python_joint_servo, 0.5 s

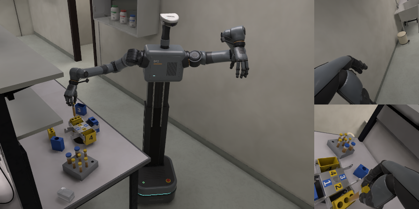R joints -50 27 57 118 67 -66 -15, 163 -655 252, 0 1 -100, 91 -42 0, 13, tips 17 30 123, 25 60 125, 6 60 124, -14 43 56. L joints 54 93 -9 114 93 -96 39, 505 337 658, 0 0 -100, -100 0 0, 96, tips 17 13 122, 29 -106 123, 6 -107 125, -18 -107 121. Torso joints 915. Base. Camera 1763 -336 1238, -84 15 -53, 14 99 6
right.servo_j([-0.869, 0.469, 0.992, 2.066, 1.170, -1.153, -0.256])
right.gripper.move(0.013)
right.move_thumb(0.017, 0.030, 0.123)
right.move_index(0.025, 0.060, 0.125)
right.move_middle(0.006, 0.060, 0.124)
right.move_ring(-0.014, 0.043, 0.056)
left.servo_j([0.942, 1.621, -0.152, 1.990, 1.616, -1.676, 0.673])
left.gripper.move(0.096)
left.move_thumb(0.017, 0.013, 0.122)
left.move_index(0.029, -0.106, 0.123)
left.move_middle(0.006, -0.107, 0.125)
left.move_ring(-0.018, -0.107, 0.121)
torso.move(0.915)
base.move(0.000, 0.000, 0.000)

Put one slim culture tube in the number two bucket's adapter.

right.servo_j([-0.867, 0.448, 0.974, 2.083, 1.150, -1.137, -0.252])
right.gripper.move(0.000)
right.move_thumb(0.018, 0.042, 0.120)
right.move_index(0.025, 0.055, 0.123)
right.move_middle(0.006, 0.054, 0.122)
right.move_ring(-0.013, 0.043, 0.056)
left.servo_j([0.943, 1.620, -0.152, 1.991, 1.615, -1.677, 0.674])
